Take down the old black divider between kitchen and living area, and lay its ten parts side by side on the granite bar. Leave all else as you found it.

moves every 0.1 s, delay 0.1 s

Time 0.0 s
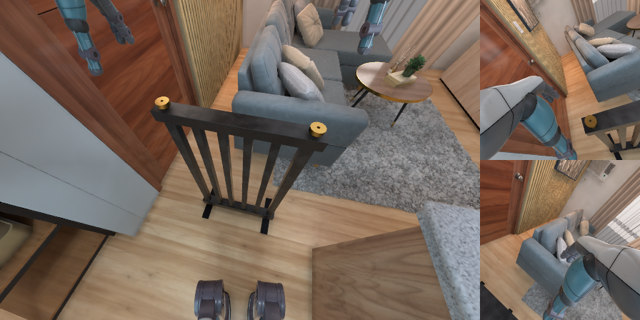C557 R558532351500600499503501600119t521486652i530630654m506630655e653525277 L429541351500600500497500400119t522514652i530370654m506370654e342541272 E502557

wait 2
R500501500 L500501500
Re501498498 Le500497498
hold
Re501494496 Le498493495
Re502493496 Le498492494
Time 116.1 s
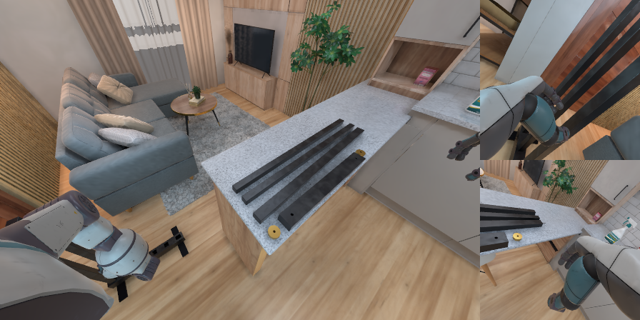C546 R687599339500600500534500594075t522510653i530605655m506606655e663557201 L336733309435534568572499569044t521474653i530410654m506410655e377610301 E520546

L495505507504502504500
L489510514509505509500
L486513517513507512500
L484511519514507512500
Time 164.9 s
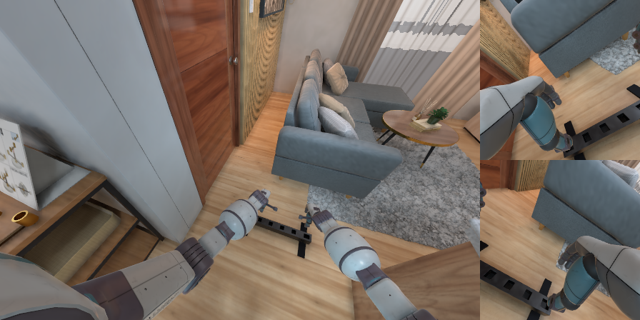C546 R605745359499600499536501593076t521510653i530606655m506607655e603635234 L540745383500600499464499407076t521490653i530394655m506394654e462647278 E520546

R500521500e496525498 L501521501e503522498
R500520501e497525498 L500521500e501522498
R500521501e496525498 L500521500e501522498
R500522500e497525498 L499522500e501522498
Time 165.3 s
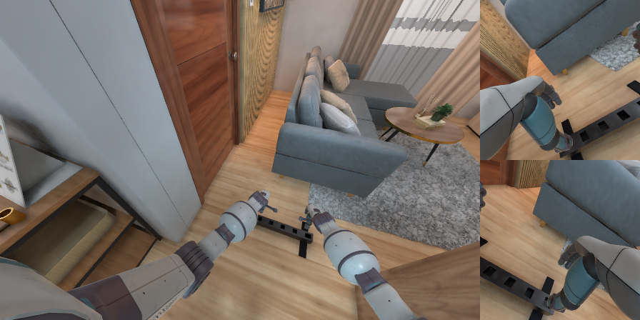C546 R605745357499600499536501593076t521510653i530606655m506607655e601637231 L539745382500600499464499407076t521490653i530394655m506394654e462648276 E520546

R500521500e498525498 L500521500e501523498
R500522500e497525498 L500522500e501523498
R500521500e497525498 L500521500e502523498
R500521500e497525498 L500521500e501523498
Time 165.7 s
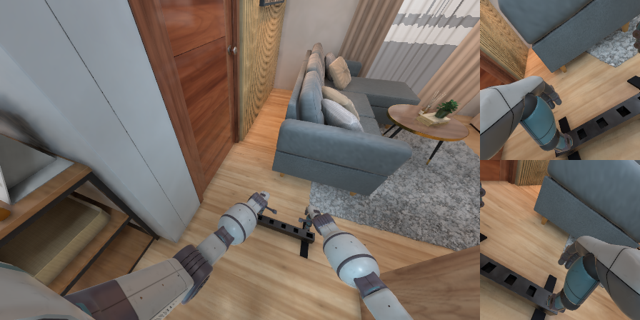C546 R604745355499600499536501593076t521510653i530606655m506607655e599638228 L539745380500600499464499407076t521490653i530394655m506394654e462648273 E520546

R501521500e497525498 L500521501e501523498
R500521500e498526498 L500521501e501524498
R500522500e498526498 L500521500e501525498
R500522501e498527498 L500521500e501525498
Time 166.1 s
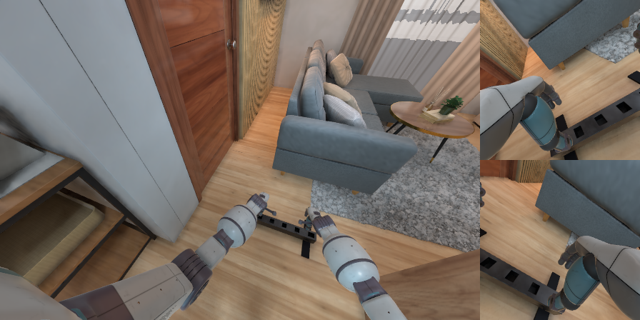C546 R603745352499600499536501593076t521510653i530606655m506607655e597639225 L538745377500600499464499407076t521490653i530394655m506394654e461648270 E520546

R500521501e498527497 L501521500e501525498
R500520500e498527496 L500521500e501526498
R500521500e498528497 L500521500e501526497
R500521500e497528497 L500521501e501526497
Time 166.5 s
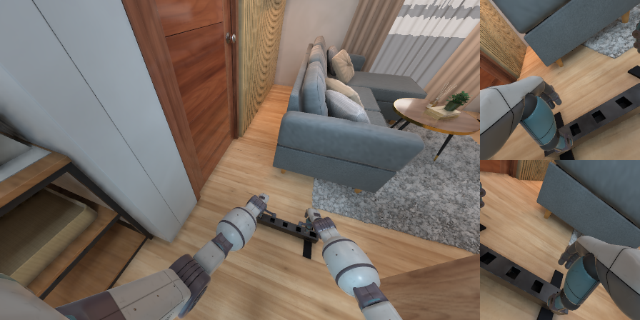C546 R602743349499600499536501593076t521510653i530606655m506607655e596640221 L537743374500600499464499407076t521490653i530394655m506394654e461649266 E520546

R500521501e497529497 L501521501e501526497
R500521500e497529497 L500521501e501527497
R500521501e496530496 L500520501e501527496
R500518501e497530495 L500518501e501528495
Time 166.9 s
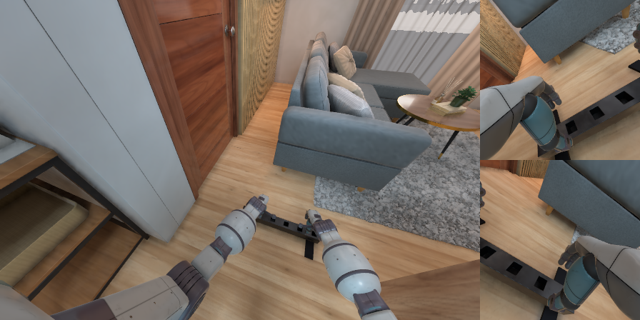C546 R601741346499600499536501593076t521510653i530606655m506607655e593642216 L536741371500600499464499407076t521490653i530394655m506394654e460650262 E520546

R501514501e498529494 L500513501501500500500e500528494
R501509501501500499500e497522495 L500510501e501521495
Re495513497 Le502511497
R500501501
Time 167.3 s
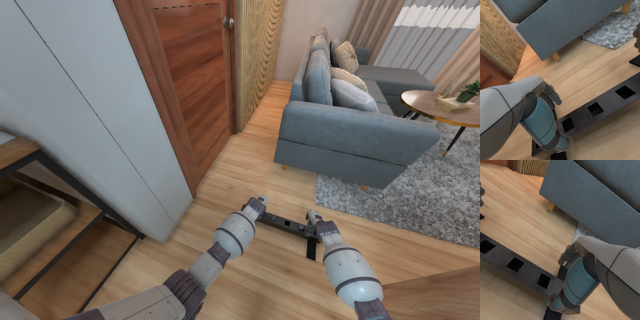C546 R600737344500600500536500593076t521510653i530606655m506607655e591642211 L535737369500600500464500407076t521490653i530394655m506394654e459649257 E520546

L500500500
R500502500
hold
hold
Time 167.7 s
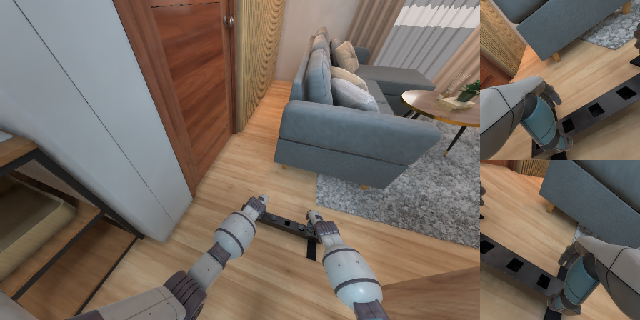C546 R600737344500600500536500593076t521510653i530606655m506607655e590641212 L535737369500600500464500407076t521490653i530394655m506394654e459649257 E520546

R494508499 L495509500e492500505
R489517499t500502500i500499500m500498500 L490518500t500498500i500502500m500502500e485499510
R489526499t500504500m500499500 L488527500e489499511
R493529500500501500500t500512500i500494500m500496500 L494529500
